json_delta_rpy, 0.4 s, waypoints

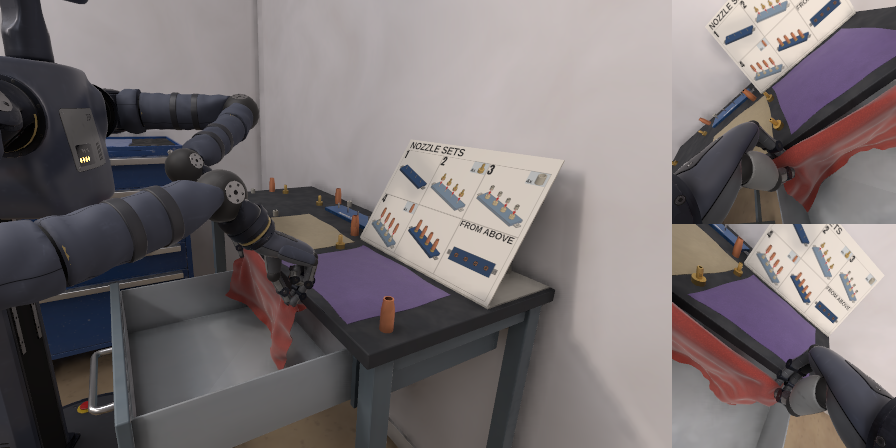R 516 -239 832, 4 1 -100, 92 38 5, 0, tips 15 41 123, 24 53 125, 6 46 124, -10 43 56, -22 42 51. L 425 -16 832, 4 2 -100, -93 -37 -5, 0, tips 15 -37 125, 25 -48 125, 7 -51 126, -10 -43 56, -22 -41 51. Base. Camera 496 -831 1147, 15 94 -30, 99 -14 3

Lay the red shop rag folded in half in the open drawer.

{"right": {"position": {"x": -108.9, "y": -44.4, "z": -107.4}, "rotation": {"roll": -3.9, "pitch": 9.7, "yaw": -0.4}, "thumb": {"thumb_x": 1.4, "thumb_y": 11.9, "thumb_z": -4.5}, "index": {"index_x": -1.3, "index_y": -5.8, "index_z": -2.6}, "middle": {"middle_x": -0.5, "middle_y": -4.5, "middle_z": -2.5}, "ring": {"ring_x": -0.3, "ring_y": -0.4, "ring_z": -0.2}, "little": {"little_x": 0.4, "little_y": 0.1, "little_z": 0.0}}, "left": {"position": {"x": -109.1, "y": -44.6, "z": -107.8}, "rotation": {"roll": -4.5, "pitch": 9.8, "yaw": -0.3}, "thumb": {"thumb_x": 2.2, "thumb_y": -22.0, "thumb_z": -8.7}, "index": {"index_x": -4.0, "index_y": 8.9, "index_z": -4.3}, "middle": {"middle_x": -1.7, "middle_y": 9.3, "middle_z": -4.8}, "ring": {"ring_x": -0.1, "ring_y": -0.3, "ring_z": -0.2}, "little": {"little_x": 0.4, "little_y": 0.0, "little_z": 0.0}}}
